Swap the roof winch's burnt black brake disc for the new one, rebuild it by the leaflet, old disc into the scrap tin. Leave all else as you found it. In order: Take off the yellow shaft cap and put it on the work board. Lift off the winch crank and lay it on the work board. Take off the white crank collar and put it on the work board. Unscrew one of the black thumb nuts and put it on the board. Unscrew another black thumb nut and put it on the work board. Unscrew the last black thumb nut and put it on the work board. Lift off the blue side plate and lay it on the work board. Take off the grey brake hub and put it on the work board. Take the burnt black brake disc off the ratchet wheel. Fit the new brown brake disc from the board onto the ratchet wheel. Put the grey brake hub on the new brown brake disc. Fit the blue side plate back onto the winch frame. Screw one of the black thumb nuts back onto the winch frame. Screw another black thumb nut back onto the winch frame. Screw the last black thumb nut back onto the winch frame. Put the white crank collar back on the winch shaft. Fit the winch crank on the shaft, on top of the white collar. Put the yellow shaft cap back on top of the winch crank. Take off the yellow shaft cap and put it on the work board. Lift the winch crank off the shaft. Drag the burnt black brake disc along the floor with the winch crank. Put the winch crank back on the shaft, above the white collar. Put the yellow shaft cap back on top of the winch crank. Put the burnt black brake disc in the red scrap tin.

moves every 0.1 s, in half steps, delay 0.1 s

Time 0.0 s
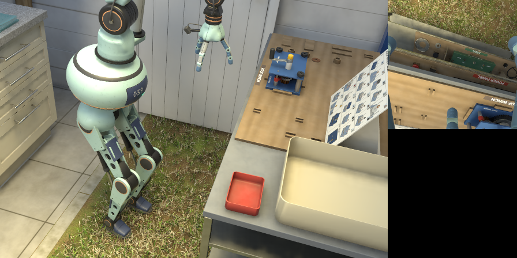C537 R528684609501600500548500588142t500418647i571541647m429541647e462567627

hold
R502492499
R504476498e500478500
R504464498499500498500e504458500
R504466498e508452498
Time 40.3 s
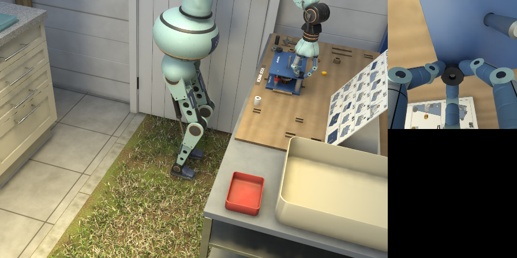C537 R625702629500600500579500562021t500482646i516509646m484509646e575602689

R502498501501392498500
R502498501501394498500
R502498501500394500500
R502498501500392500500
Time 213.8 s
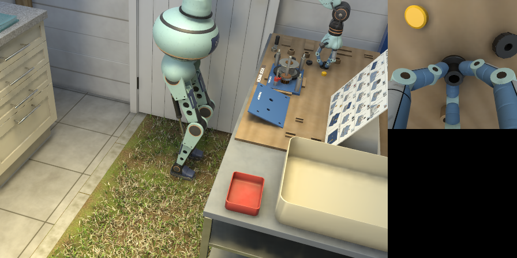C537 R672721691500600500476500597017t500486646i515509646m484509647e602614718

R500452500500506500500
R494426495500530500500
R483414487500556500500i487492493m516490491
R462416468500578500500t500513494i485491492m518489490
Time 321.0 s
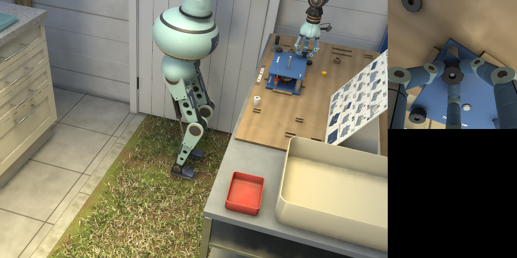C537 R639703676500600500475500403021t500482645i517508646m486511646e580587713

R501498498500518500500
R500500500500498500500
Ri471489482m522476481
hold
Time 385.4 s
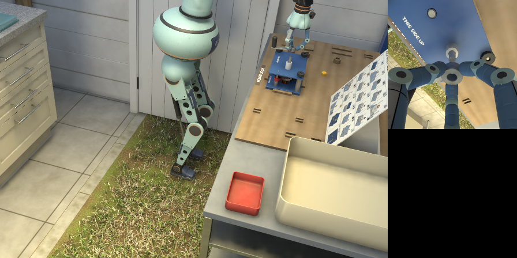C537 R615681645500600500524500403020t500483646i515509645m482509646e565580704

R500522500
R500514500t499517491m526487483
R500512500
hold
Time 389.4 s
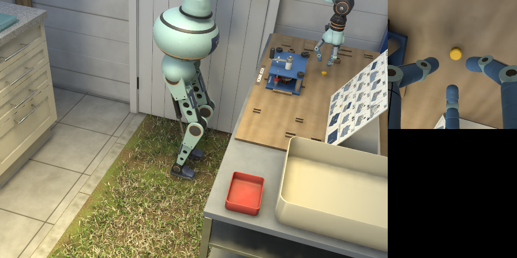C537 R665708673499600500591501459041t500472646i525514647m475514647e595609710

R502510501
R500500500500500500500
hold
hold
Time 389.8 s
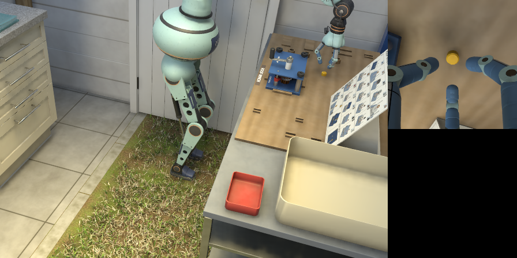C537 R666711673500600500593500463041t500472646i525514647m475514647e596611709

R500516500
R500532500
R501544498
R501544498
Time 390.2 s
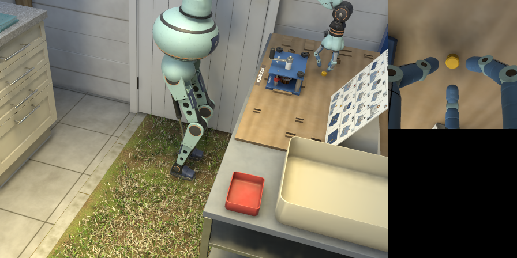C537 R666715673500600500593500463041t500472646i525514647m475514647e597613709

R500536500
R500524500
R500512500
hold
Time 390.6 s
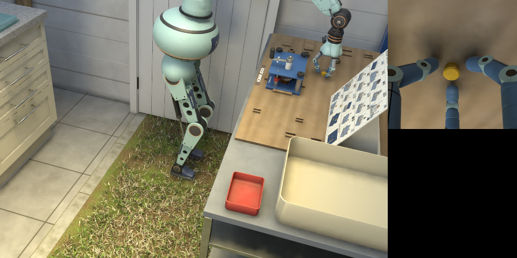C537 R666722673500600500593500463041t500472646i525514647m475514647e599618708

hold
Rt500505500i496498500m504498500
hold
Ri495498500m504497500
Rt500505500i495498500m504497500
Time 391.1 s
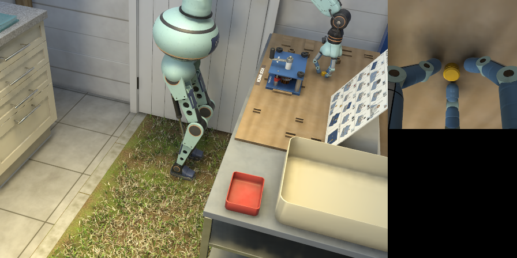C537 R666722673500600500593500463034t500476646i522512647m478513647e599618708

Ri496497500m504497500
Rt500504500i496497500m505498500
Rt500505500i496497500m505498500
Ri495497500m505498500
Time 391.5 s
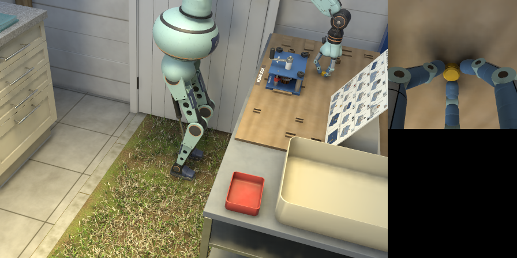C537 R666722673500600500593500463024t500480646i518510647m482510647e599618708

Rt500505500i495497500m505497500
Rt500502499i497498498m503498498
Rt500507497i491495495m509494495
Rt500511494i485492491m515491491
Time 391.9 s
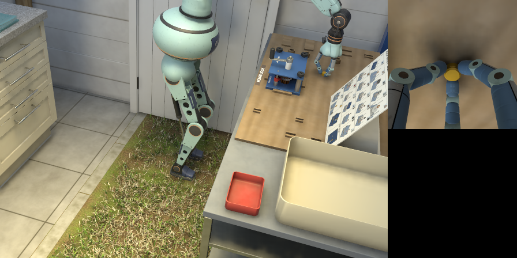C537 R666722673500600500593500463019t500483647i515508647m485509647e599618708

Rt500513493i484491490m516490490
hold
Rt500512494i485491491
Ri485492492
hold
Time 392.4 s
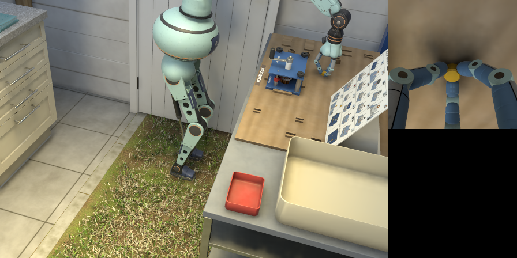C537 R666722673500600500593500463016t500484646i514508646m486509646e599618708

R500496500
R500478500
R498456499500502500500
R494432498500512500500
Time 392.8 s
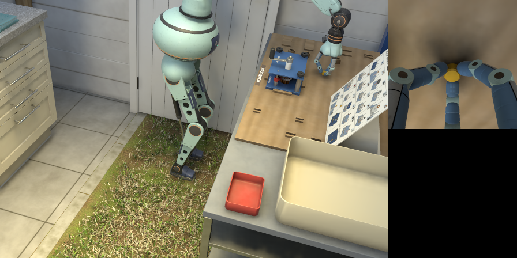C537 R666721673500600500593500463016t500484646i514508646m486509646e599617708

R486416492500522500500
R462414478500534500500
R437422467500540500500
R422434457502542501500
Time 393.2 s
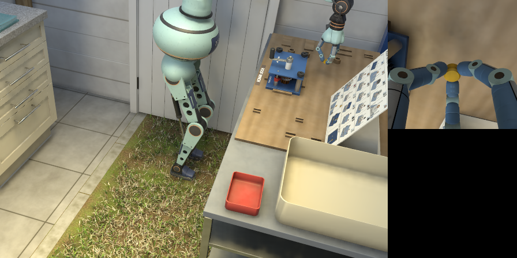C537 R662704671500600499586500448016t500484646i514508646m486509646e593605709

R414440454502544501500
R413448453502542501500
R413452453499542502500
R411454451499542502500
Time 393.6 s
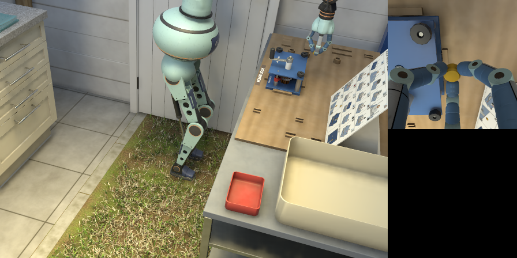C537 R644691661500600500565500424016t500484646i514508646m486509646e580591707

R411454451500542503500
R413458453500540503500
R422462457499536502500
R439470468500528500500
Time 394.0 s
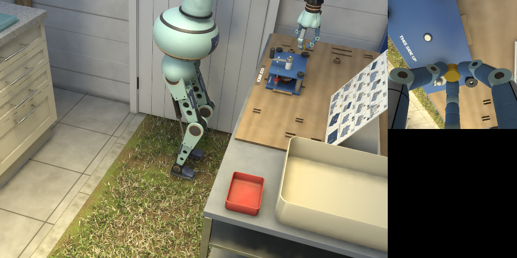C537 R628682651500600500542500409016t500484646i514508646m486509646e569582706

R458480480502518501500
R480490490500510503500
R495496496
hold
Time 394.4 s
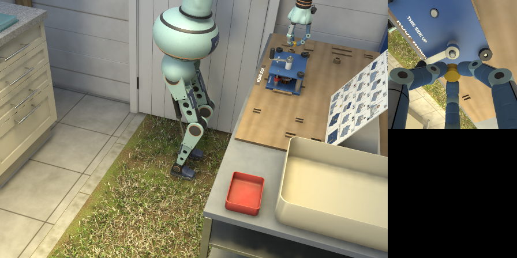C537 R615676645500600500524500403016t500484646i514508646m486509646e563579705

hold
R500518500
R500538500
R503548500
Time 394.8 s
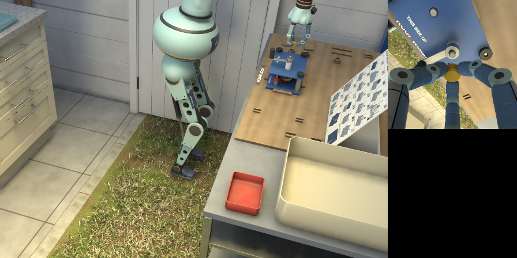C537 R615678645499600500523500403016t500484646i514508646m486509646e564579705

R502546501
R499536502
R500522500
R500516500i486491492m515489491
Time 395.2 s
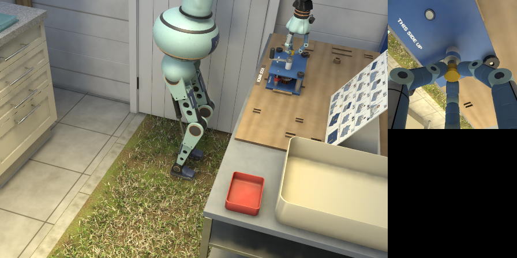C537 R616686645499600500523500403016t500484646i514508646m486509646e566582702

R500514500
R500508500
hold
hold
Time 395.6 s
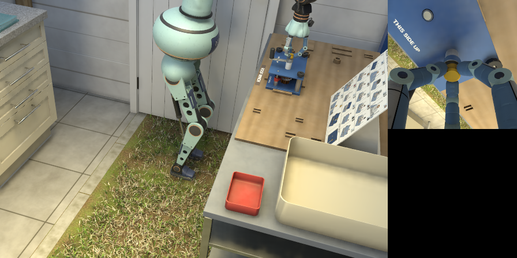C537 R616690645499600500524500403016t500484646i514507646m486508646e567583702

Rt500519490i478488486m522485485
Rt500524486i472484480m528482479
R500504500i472484479m528482478
R500508500t500524485
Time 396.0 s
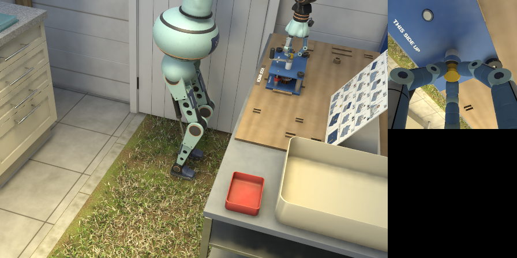C537 R616690645499600500524500403015t500484646i513507646m486508646e567583702

R500510500m529482478
R500510500
R500512500
R500514500
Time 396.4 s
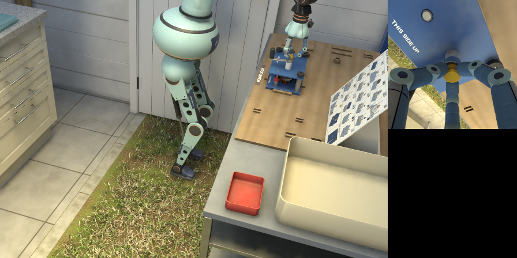C537 R616691645499600500524500403015t500485645i513507646m486508646e567584701

hold
hold
hold
R501506498
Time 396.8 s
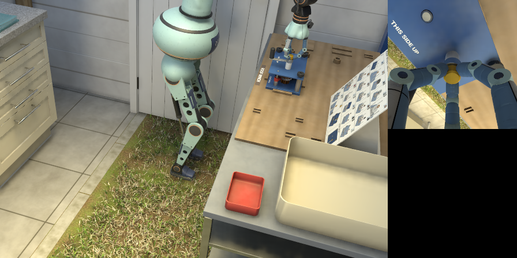C537 R616692645499600500523500403014t500485645i512507645m486508646e567584701

R501500498t500522487i474485481m529481477
R498496499
R498494499
hold
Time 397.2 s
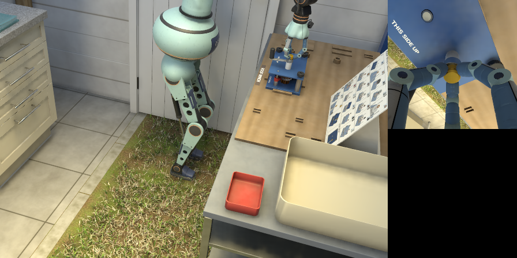C537 R616691645499600500524500403015t500485645i513507645m486508646e567584701

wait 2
Rt500518490i479488486m522485484
Rt500506497i492496496m508494496
R500498500t500499500i501500500m499500500
Rt500497500i502502500m497502500
R500498500t500496500i504502500m496502500
Rt500490500i509506500m492505500
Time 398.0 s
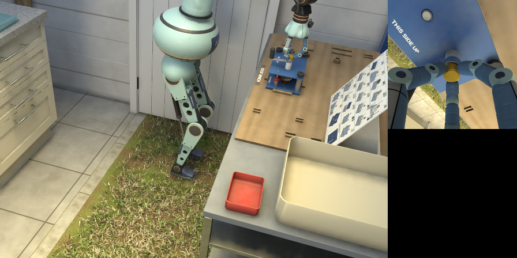C537 R616691645499600500524500403019t500482646i514508646m484509647e567583701

Rt500492500m493504500
Rm495503500
Rt500499500
hold
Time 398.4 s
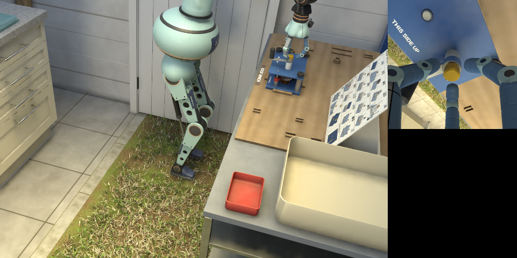C537 R616691645499600500524500403036t500474646i522513646m477513646e567583701

hold
hold
R500478500500500497500t500487500i511506500m489506500
R498452499t500478500i518510500m482511500
R488438499500504497500t500481500
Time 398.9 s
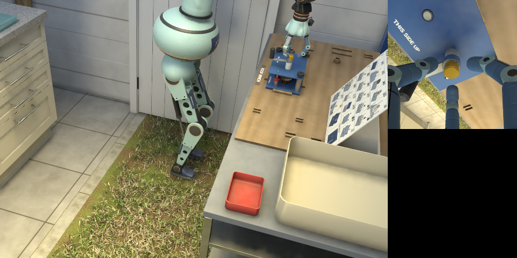C537 R616689645500600500524500403043t500471646i526515646m475515646e566583702

R472438496498512496500t500489500
R439452491497528490500
R408470484498540483500
R393482485499546482500m499500500
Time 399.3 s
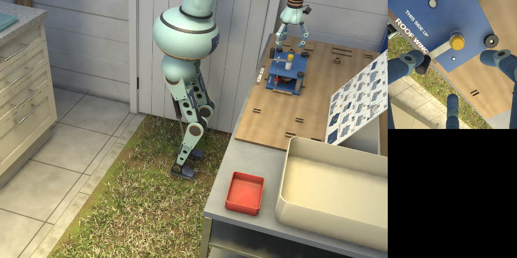C537 R609677644504600498513498401080t500452646i541524646m459524646e558575707

R388486484499546482500
R389490487500544480500
R389496490503542480500
R387500489503542480500
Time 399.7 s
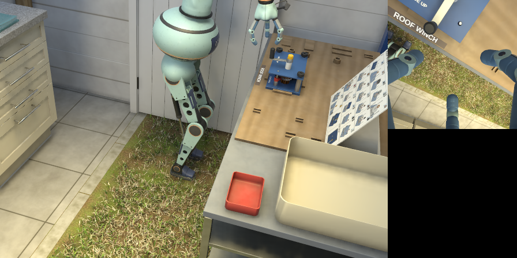C537 R582673640520598493475499403080t500451646i541524646m458524646e544567712

R389502490503540480500
R391504491506538479500
R391504491507538478500
R395504489507538478500
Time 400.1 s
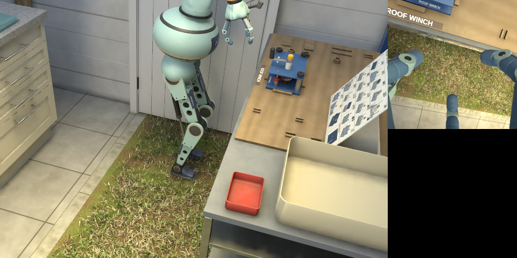C537 R558674638534593489448509415081t500451646i542524646m458524646e533564715

R401504491508534481500
R424502494507526485500
R448502495506518489500
R474502498504510495500
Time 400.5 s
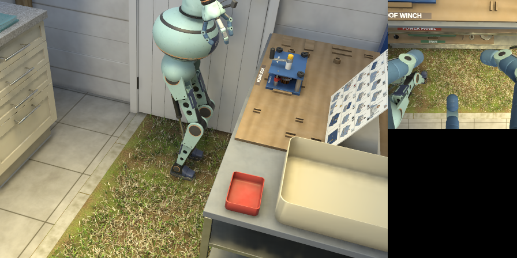C537 R539674636544588485432522430081t500451646i542524646m458524646e525564712

hold
R500500500
hold
hold
B494500500
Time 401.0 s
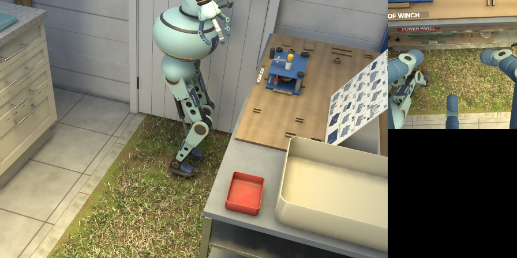C537 R537674635545588484431523432081t500451646i542524646m458524646e523564711

B484500500
B472500500
B462500500
B453500499
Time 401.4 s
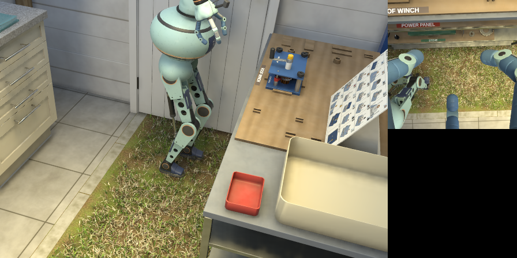C537 R532674637544588484430523432081t500451646i542524646m458524646e517564713

B445500499
B440500499
B436500500
B434500500
